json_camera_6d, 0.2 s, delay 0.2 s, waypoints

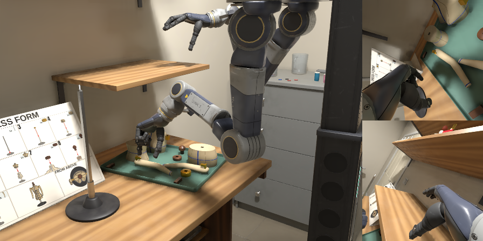R -7 -310 1311, -59 80 -3, -76 -57 -31, 96, tips 15 -12 123, 21 106 124, 4 106 125, -13 107 122, -28 104 102. L -112 109 1182, -17 98 -13, 82 6 -57, 35, tips 15 -13 125, 15 -81 125, 6 -44 74, -10 -40 66, -22 -40 60. Base. Camera 560, -3 -95 -30
{"right": {"position": [-0.007, -0.310, 1.311], "rotation": [0.266, 0.161, -0.950, -0.759, -0.573, -0.310], "gripper": 0.096, "thumb": [0.015, -0.012, 0.123], "index": [0.021, 0.106, 0.124], "middle": [0.004, 0.106, 0.125], "ring": [-0.013, 0.107, 0.122], "little": [-0.028, 0.104, 0.102]}, "left": {"position": [-0.112, 0.109, 1.182], "rotation": [0.546, 0.203, 0.813, 0.821, 0.062, -0.567], "gripper": 0.035, "thumb": [0.015, -0.013, 0.125], "index": [0.015, -0.081, 0.125], "middle": [0.006, -0.044, 0.074], "ring": [-0.010, -0.040, 0.066], "little": [-0.022, -0.040, 0.060]}, "base": [0.000, 0.000, 0.000]}

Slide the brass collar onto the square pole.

{"right": {"position": [-0.007, -0.310, 1.310], "rotation": [0.263, 0.162, -0.951, -0.760, -0.572, -0.308], "gripper": 0.096, "thumb": [0.015, -0.012, 0.123], "index": [0.021, 0.106, 0.124], "middle": [0.004, 0.106, 0.125], "ring": [-0.013, 0.107, 0.122], "little": [-0.028, 0.104, 0.102]}, "left": {"position": [-0.062, 0.121, 1.207], "rotation": [0.543, -0.097, 0.834, 0.839, 0.089, -0.536], "gripper": 0.034, "thumb": [0.015, -0.013, 0.125], "index": [0.015, -0.081, 0.125], "middle": [0.006, -0.044, 0.074], "ring": [-0.010, -0.040, 0.065], "little": [-0.021, -0.039, 0.059]}, "base": [0.000, 0.000, 0.000]}
